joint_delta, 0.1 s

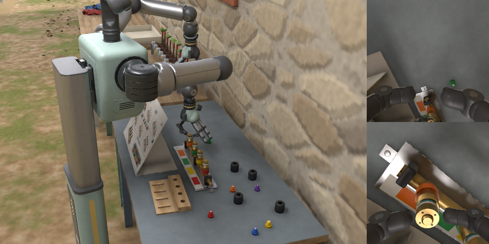R joints 88 -7 -112 87 -70 -2 -118, 423 90 95, 1 -3 -100, 54 -84 3, 30, tips 0 -25 129, 23 96 135, 0 23 130, -23 96 135. L joints 123 47 -126 94 -77 21 -82, 557 340 309, 1 -1 -100, 81 -58 1, 24, tips 0 22 129, 23 -102 129, 0 -20 130, -23 -102 129. Torso joints 862. Base. Camera -346 -1374 1006, 40 80 -45, 89 -45 0

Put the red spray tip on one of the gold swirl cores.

R514508512522489506512501t500500500i500506494m500500500r500507494 L500500500500500500500499t500500499i500500500m500500500r500500500 B500500500
